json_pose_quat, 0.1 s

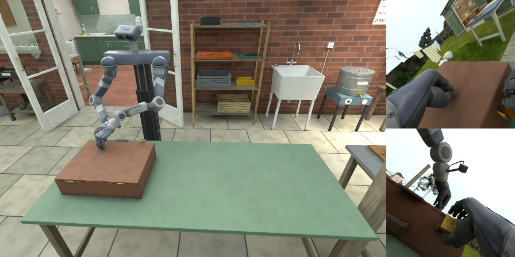R 557 -146 907, 89 22 -41, 40 10 91, 53, tips 14 13 125, 21 81 126, 4 81 126, -13 81 122, -28 84 109. L 687 -95 938, 27 -16 -95, -80 51 -31, 0, tips 13 -55 118, 20 -48 124, 3 -50 124, -12 -51 122, -27 -53 109. Base. Camera 1749 598 1744, -85 -7 -52, -7 100 -2
{"right": {"position": [0.557, -0.146, 0.907], "rotation": [0.335, 0.517, 0.661, 0.428], "gripper": 0.053, "thumb": [0.014, 0.013, 0.125], "index": [0.021, 0.081, 0.126], "middle": [0.004, 0.081, 0.126], "ring": [-0.013, 0.081, 0.122], "little": [-0.028, 0.084, 0.109]}, "left": {"position": [0.687, -0.095, 0.938], "rotation": [0.078, -0.476, 0.865, -0.138], "gripper": 0.000, "thumb": [0.013, -0.055, 0.118], "index": [0.020, -0.048, 0.124], "middle": [0.003, -0.050, 0.124], "ring": [-0.012, -0.051, 0.122], "little": [-0.027, -0.053, 0.109]}, "base": [0.000, 0.000, 0.000]}

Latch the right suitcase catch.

{"right": {"position": [0.558, -0.146, 0.907], "thumb": [0.015, 0.013, 0.124], "ring": [-0.013, 0.082, 0.122]}, "left": {"position": [0.686, -0.093, 0.935], "rotation": [0.077, -0.477, 0.865, -0.135], "gripper": 0.001, "thumb": [0.018, -0.070, 0.110], "index": [0.020, -0.036, 0.118], "middle": [0.004, -0.043, 0.121], "little": [-0.028, -0.053, 0.109]}}
